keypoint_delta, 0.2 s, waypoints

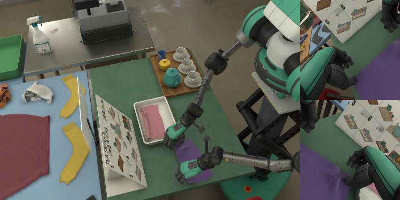R 36 1236 825, -3 100 -9, -93 -6 -37, 31, tips 15 24 124, 21 70 125, 4 69 126, -13 70 121, -28 72 109. L 76 1234 660, -8 100 5, 99 7 7, 30, tips 15 -24 124, 21 -69 125, 4 -69 125, -12 -70 122, -28 -72 109. Base. Camera 1282, -5 73 68, 100 7 0

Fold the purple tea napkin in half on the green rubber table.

R507500502505500501497500498t500500500i500500501m500500500r500500500l500501500 L509500502506501500497500500t500500500i500499501m500500500r500500500l500500500 B500499500
